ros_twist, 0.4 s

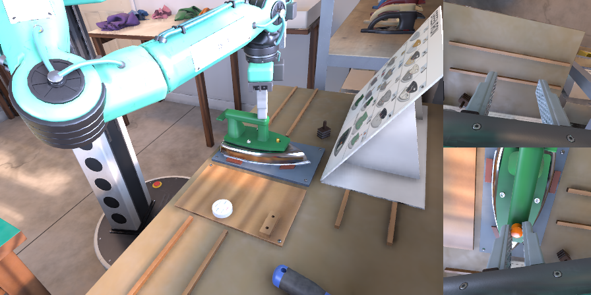R 487 -211 927, -1 0 -100, 0 100 0, 14. L 517 45 987, -1 0 -100, 33 94 0, 50. Base. Camera 528 -794 1254, -20 79 -58, 98 17 -11

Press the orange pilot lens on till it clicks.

right_twist: {linear: {x: 0.000, y: -0.001, z: 0.005}, angular: {x: 0.00, y: 0.00, z: 0.00}}
right_gripper: {position: 0.029}
left_twist: {linear: {x: 0.000, y: 0.000, z: 0.000}, angular: {x: 0.00, y: 0.00, z: 0.00}}
left_gripper: {position: 0.050}
cmd_vel: {linear: {x: 0.000, y: 0.000}, angular: {z: 0.000}}
